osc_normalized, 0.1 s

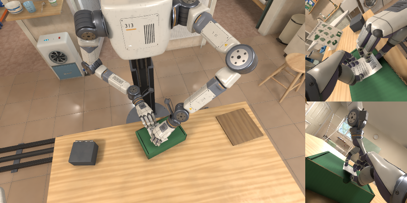R 376 -7 903, 68 22 -70, 67 20 71, 23, tips 15 26 124, 21 64 125, 4 65 125, -12 65 122, -27 67 109. L 444 13 889, -1 -1 -100, -28 96 -1, 36, tips 20 -22 124, 22 -72 126, 4 -73 125, -13 -73 122, -28 -75 109. Base. Camera 804 -64 1762, -56 8 -82, 19 98 -4

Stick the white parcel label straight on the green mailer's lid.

[-0.073, -0.080, 0.033, 0.000, 0.000, 0.000, 0.51, 0.000, 0.000, 0.000, 0.000, 0.000, 0.000, 0.000, 0.000, 0.000, 0.000, 0.000, 0.000, 0.000, 0.000, 0.000, 0.000, 0.000, 0.000, 0.000, 0.000, 0.000, 0.24, -0.007, 0.000, 0.000, 0.000, 0.000, 0.000, 0.000, 0.000, 0.000, 0.000, 0.000, 0.000, 0.000, 0.000, 0.000, 0.000, 0.000, 0.000]
